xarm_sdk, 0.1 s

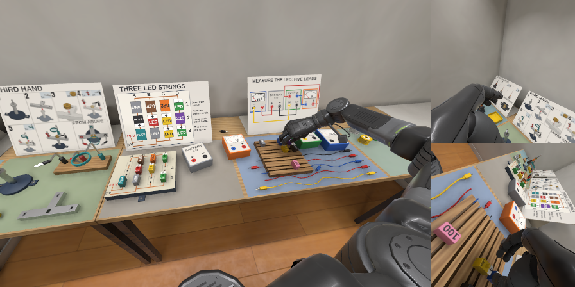R 430 -578 83, 34 -10 -94, 29 96 0, 25, tips 14 26 124, 24 67 125, 6 67 125, -10 40 66, -21 39 60. L 434 367 441, 77 -22 -60, -50 -79 -35, 96, tips 15 12 123, 21 -106 124, 4 -106 125, -13 -107 122, -28 -104 102. Base. Head -25 40. Camera 99 -38 560, 65 -33 -69, -43 -90 3
right.set_servo_cartesian([429.7, -577.7, 83.3, -179.9, 20.7, 163.0])
right.set_gripper_position(225)
right.move_thumb(14.3, 26.4, 124.0)
right.move_index(24.0, 66.5, 125.0)
right.move_middle(6.2, 67.0, 125.2)
right.move_ring(-9.8, 39.6, 66.0)
right.move_little(-21.1, 38.8, 60.0)
left.set_servo_cartesian([433.8, 367.2, 441.3, -149.9, -46.1, -55.1])
left.set_gripper_position(850)
left.move_thumb(15.0, 12.0, 123.1)
left.move_index(21.1, -105.6, 124.2)
left.move_middle(4.0, -106.2, 125.3)
left.move_ring(-12.6, -106.9, 121.5)
left.move_little(-28.2, -104.4, 102.2)
base.move(0.0, 0.0, 0.0)
head.move(-25.5, 40.0)

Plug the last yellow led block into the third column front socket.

right.set_servo_cartesian([429.5, -578.3, 72.9, -179.9, 20.7, 163.0])
right.set_gripper_position(229)
right.move_thumb(14.2, 25.8, 123.6)
right.move_middle(6.0, 67.2, 125.2)
right.move_ring(-9.9, 39.7, 65.4)
right.move_little(-20.8, 38.7, 59.9)
left.set_servo_cartesian([433.8, 367.4, 441.3, -150.0, -46.2, -55.0])
head.move(-25.3, 40.0)
